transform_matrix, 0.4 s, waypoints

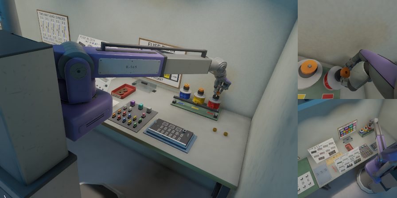R 775 -420 141, 0 0 -100, 93 -36 0, 24, tips 14 24 122, 24 62 123, 6 63 122, -8 28 64, -17 31 56. Base. Camera -396 -541 656, 77 40 -49, 50 -86 10
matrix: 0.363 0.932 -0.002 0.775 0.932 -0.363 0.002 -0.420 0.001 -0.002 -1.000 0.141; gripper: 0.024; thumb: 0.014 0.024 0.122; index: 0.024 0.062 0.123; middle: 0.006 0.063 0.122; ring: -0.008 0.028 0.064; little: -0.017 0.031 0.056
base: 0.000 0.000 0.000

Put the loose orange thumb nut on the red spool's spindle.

matrix: 0.530 0.848 -0.002 0.775 0.848 -0.530 0.003 -0.421 0.001 -0.003 -1.000 0.134; gripper: 0.009; thumb: 0.016 0.037 0.119; index: 0.022 0.056 0.122; middle: 0.006 0.058 0.120; ring: -0.008 0.029 0.062; little: -0.016 0.031 0.057
